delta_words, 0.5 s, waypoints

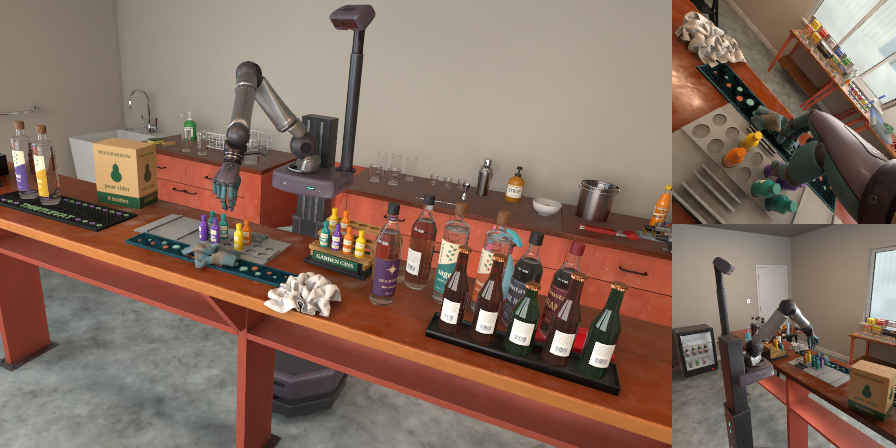R -301 522 1473, 0 100 0, -13 0 -99, 27, tips 16 26 124, 24 68 125, 6 68 125, -10 40 66, -21 39 60. Base. Camera 674, 3 35 93, 100 -9 0

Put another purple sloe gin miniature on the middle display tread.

R left 53 down 25 away 4 ccw 3t500500500i500501500m500500500r500500499l500500500 B500500500
